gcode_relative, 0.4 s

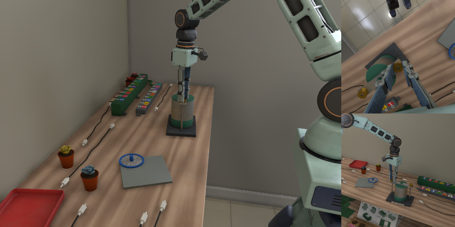R 492 -265 1021, 0 0 -100, 20 98 0, 26. Base. Camera 267 733 1391, 24 -88 -40, -96 -28 3

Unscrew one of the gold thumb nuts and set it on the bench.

G91 G1 X0.0 Y0.0 Z0.0 A-0.2 B-0.2 C48.2 S18.3
